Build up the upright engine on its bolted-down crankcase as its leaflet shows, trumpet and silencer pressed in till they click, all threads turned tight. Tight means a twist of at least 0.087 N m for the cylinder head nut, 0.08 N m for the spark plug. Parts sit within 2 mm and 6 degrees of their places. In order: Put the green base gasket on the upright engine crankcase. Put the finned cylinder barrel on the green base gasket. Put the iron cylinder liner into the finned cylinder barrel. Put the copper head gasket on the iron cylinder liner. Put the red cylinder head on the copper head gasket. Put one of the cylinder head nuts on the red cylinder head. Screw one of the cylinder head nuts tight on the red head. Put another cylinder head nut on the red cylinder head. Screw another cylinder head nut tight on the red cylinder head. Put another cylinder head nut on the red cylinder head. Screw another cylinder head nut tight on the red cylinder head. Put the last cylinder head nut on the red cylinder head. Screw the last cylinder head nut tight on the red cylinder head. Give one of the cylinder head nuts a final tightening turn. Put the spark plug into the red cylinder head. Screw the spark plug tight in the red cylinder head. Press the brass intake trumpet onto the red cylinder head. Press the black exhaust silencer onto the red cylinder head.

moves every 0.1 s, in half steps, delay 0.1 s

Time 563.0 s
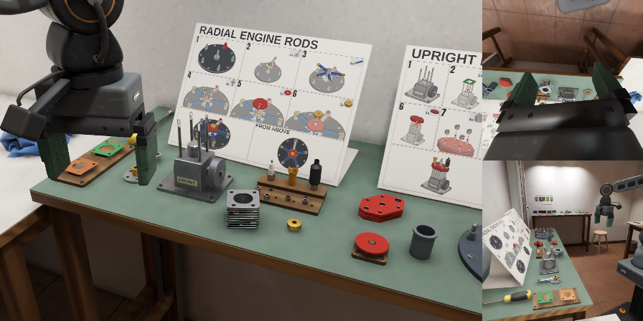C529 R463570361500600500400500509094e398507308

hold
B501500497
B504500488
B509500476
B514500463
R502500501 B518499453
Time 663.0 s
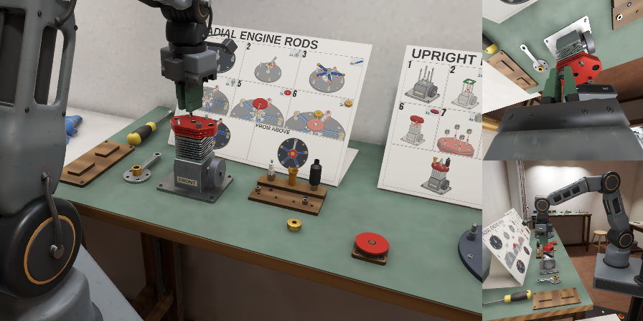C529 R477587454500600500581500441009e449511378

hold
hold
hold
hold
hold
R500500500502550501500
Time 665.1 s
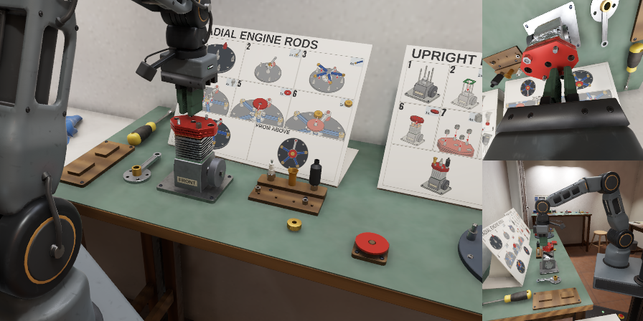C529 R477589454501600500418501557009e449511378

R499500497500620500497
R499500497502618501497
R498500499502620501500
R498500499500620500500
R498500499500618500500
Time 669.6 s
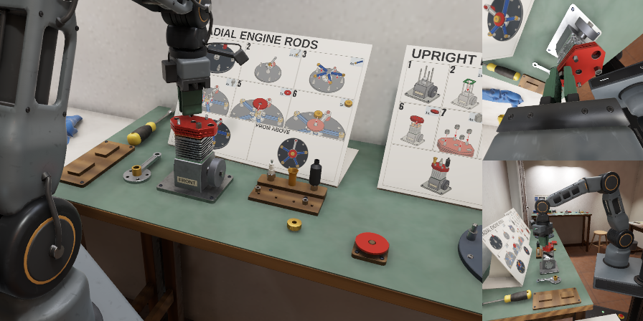C529 R477589453500600500538500407009e449511378

R500500500502592501497
R500500500502614501500
R500500500500616500500
R501500498500616500497
R501500498500618500497
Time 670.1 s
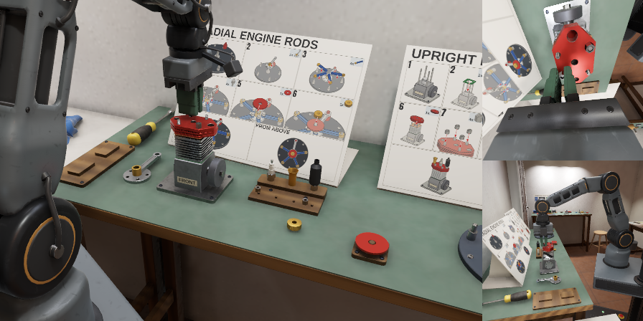C529 R477589454500600500455500411009e449511378

R501500498502620501500
R501500498500618500497
R499500497500618500500
R499500497500616500497
R499500497500616500497
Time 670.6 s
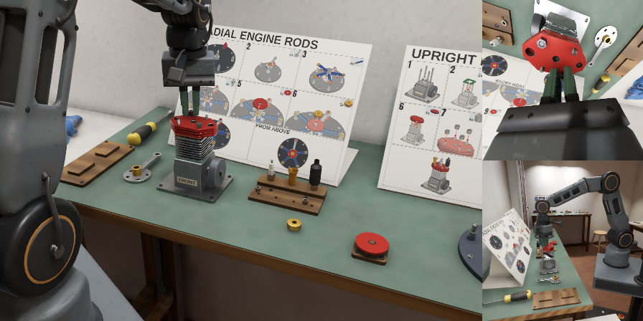C529 R477589454500600501401500510009e449511378

R499500497500618500497
R499500497500618500497
R499500497500618500497
R499500497500618500497
R498500499500618500497
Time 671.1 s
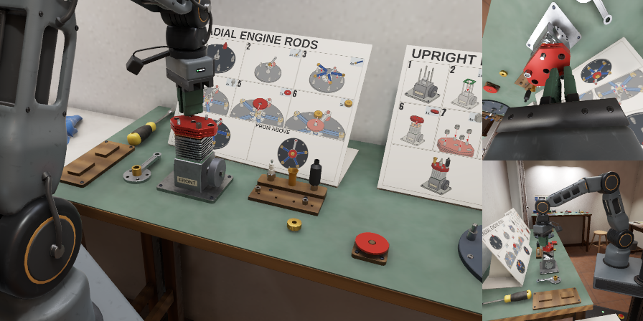C529 R477589454501600500464500593009e449511378

R498500499502616501500
R498500499502616501500
R498500499500618500500
R498500499500618500500
R498500499502618501500
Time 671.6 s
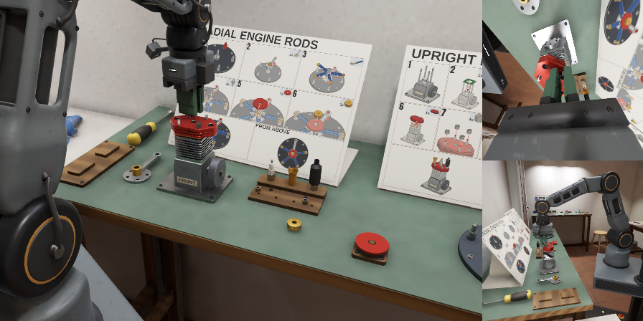C529 R477589453501600499566500575009e449511378

R498500499502616501500
R498500499500618500500
R498500499500610500500
R498500499500568500500
R500500500500526500500
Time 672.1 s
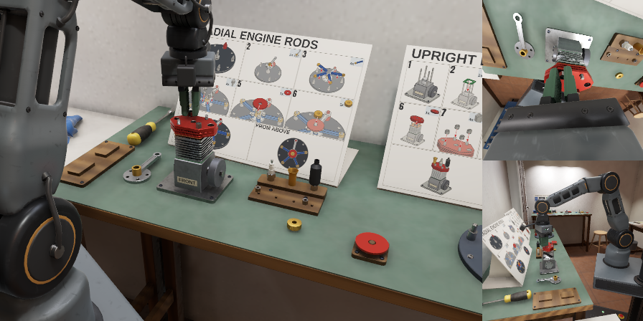C529 R477589453500600499600500493009e449511378

hold
hold
R500500500500498500510
R498500499500498500506
hold
R500500500
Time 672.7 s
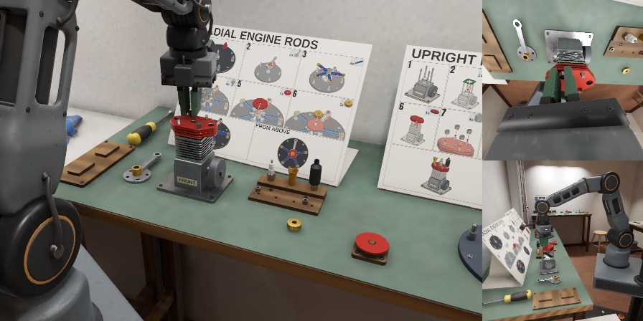C529 R477589453500600499599500489014e449511378

R502500501500492500500
R502500501500452500500
R500500500500408500500
R500500500500386500500
R500500500500384500500
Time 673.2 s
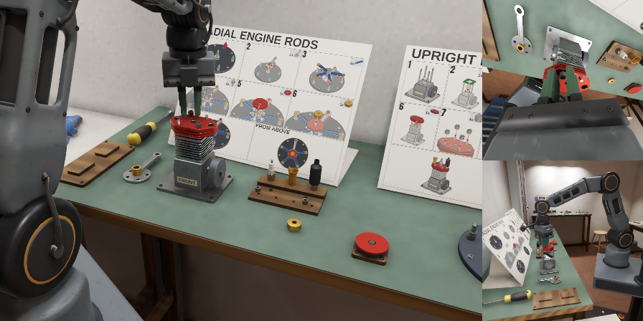C529 R477589453500600499594500534015e449511378

R500500500500384500500
R500500500498382499500
R500500500498382499500
R500500500500382500500
R501500498500382500500
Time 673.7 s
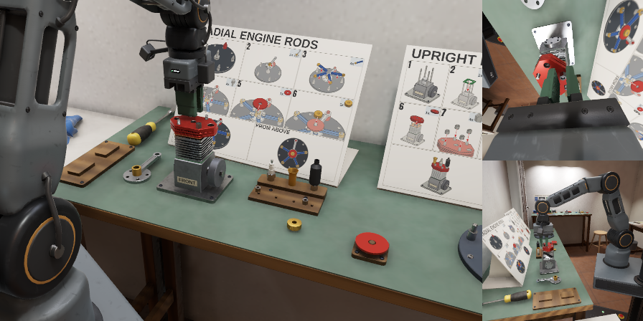C529 R477589454501600500514500599015e449511378

R501498498498382499500
R500498500498384499500
R500500500499382502500
R500500500499382502500
R500500500500384500500
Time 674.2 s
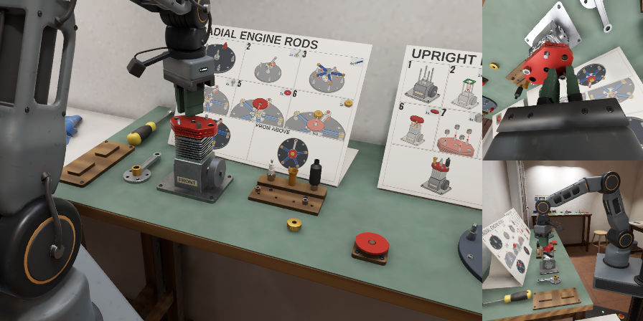C529 R477589453500600500418500558015e449511378

R500500500500382500500
R500500500498382499500
R500500500498382499500
R499500502500382500500
R500500500500384500500
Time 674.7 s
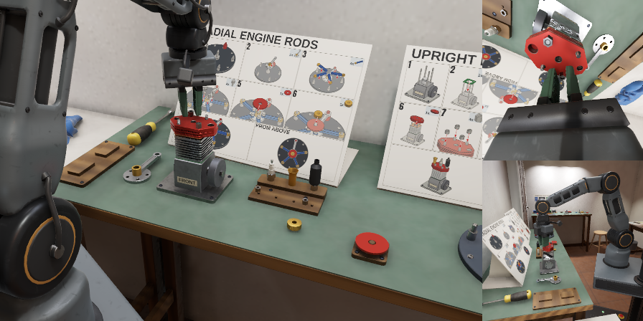C529 R477589453500600500411500455015e449511378

R500500500500382500500
R500500500500382500500
R500500500500382500500
R500500500500384500500
R500500500500390500494
